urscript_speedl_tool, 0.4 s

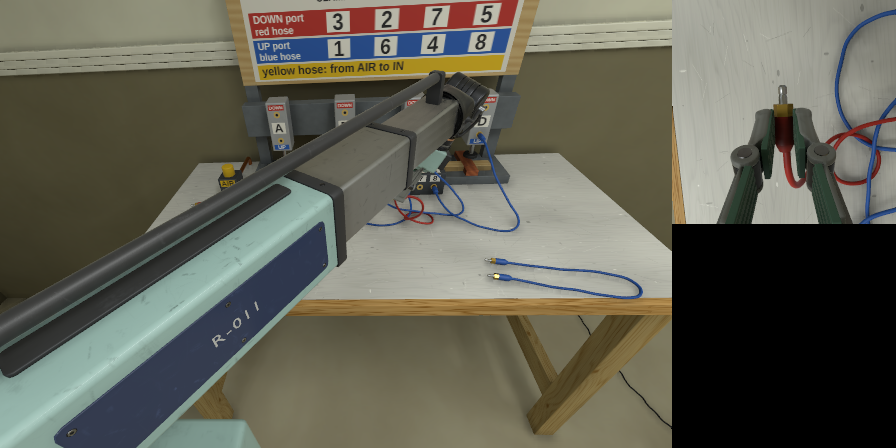R 128 401 610, -43 90 2, 6 0 100, 13. Base. Camera 563, -3 62 78, 100 5 0

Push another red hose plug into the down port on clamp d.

speedl(in_tool([-0.144, 0.163, -0.149, -0.46, -0.01, 1.01]), a=5)
rq_move(255)
set_base([0.000, 0.000, 0.000])
